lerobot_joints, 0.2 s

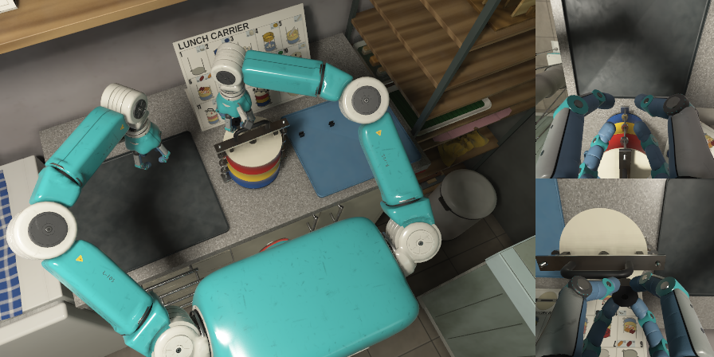R joints 122 28 -93 64 126 -92 11, 483 -23 279, 0 0 -100, 68 73 0, 21, tips 0 -16 122, 17 0 122, 0 18 122, -17 0 122. L joints 130 56 -111 88 -49 83 93, 470 204 274, 0 0 -100, 67 74 -1, 34, tips 0 23 123, 23 0 123, 0 -24 123, -23 0 124. Torso joints 466. Base. Camera -93 126 1156, 40 -17 -90, -38 -93 0
{"right_j1.pos": 122.5, "right_j2.pos": 28.2, "right_j3.pos": -92.5, "right_j4.pos": 64.0, "right_j5.pos": 125.9, "right_j6.pos": -91.7, "right_j7.pos": 11.0, "right_grip.pos": 16, "right_thumb_x.pos": 0.0, "right_thumb_y.pos": -16.2, "right_thumb_z.pos": 122.3, "right_index_x.pos": 16.8, "right_index_y.pos": 0.0, "right_index_z.pos": 122.4, "right_middle_x.pos": 0.0, "right_middle_y.pos": 17.9, "right_middle_z.pos": 122.1, "right_ring_x.pos": -17.4, "right_ring_y.pos": 0.0, "right_ring_z.pos": 122.3, "left_j1.pos": 129.6, "left_j2.pos": 56.1, "left_j3.pos": -111.5, "left_j4.pos": 88.1, "left_j5.pos": -48.6, "left_j6.pos": 83.1, "left_j7.pos": 92.8, "left_grip.pos": 27, "left_thumb_x.pos": 0.0, "left_thumb_y.pos": 23.4, "left_thumb_z.pos": 123.0, "left_index_x.pos": 23.4, "left_index_y.pos": 0.0, "left_index_z.pos": 123.1, "left_middle_x.pos": 0.0, "left_middle_y.pos": -23.6, "left_middle_z.pos": 123.0, "left_ring_x.pos": -23.5, "left_ring_y.pos": 0.0, "left_ring_z.pos": 123.6, "t1.pos": 466.5, "forward.pos": 0.0, "left.pos": 0.0, "turn_left.pos": 0.0}

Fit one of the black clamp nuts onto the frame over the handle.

{"right_j1.pos": 122.6, "right_j2.pos": 20.7, "right_j3.pos": -92.3, "right_j4.pos": 57.1, "right_j5.pos": 126.2, "right_j6.pos": -91.5, "right_j7.pos": 11.7, "right_grip.pos": 5, "right_thumb_x.pos": 0.0, "right_thumb_y.pos": 4.3, "right_thumb_z.pos": 109.5, "right_index_x.pos": -11.6, "right_index_y.pos": 0.0, "right_index_z.pos": 103.0, "right_middle_x.pos": 0.0, "right_middle_y.pos": -10.7, "right_middle_z.pos": 103.5, "right_ring_x.pos": 11.5, "right_ring_y.pos": 0.0, "right_ring_z.pos": 103.3, "left_j1.pos": 129.5, "left_j2.pos": 56.0, "left_j3.pos": -111.5, "left_j4.pos": 88.2, "left_j5.pos": -48.6, "left_j6.pos": 83.0, "left_j7.pos": 92.9, "left_grip.pos": 27, "left_thumb_x.pos": 0.0, "left_thumb_y.pos": 23.5, "left_thumb_z.pos": 123.0, "left_index_x.pos": 22.8, "left_index_y.pos": 0.0, "left_index_z.pos": 123.2, "left_middle_x.pos": 0.0, "left_middle_y.pos": -23.6, "left_middle_z.pos": 123.1, "left_ring_x.pos": -23.2, "left_ring_y.pos": 0.0, "left_ring_z.pos": 123.7, "t1.pos": 467.7, "forward.pos": 0.0, "left.pos": 0.0, "turn_left.pos": 0.0}
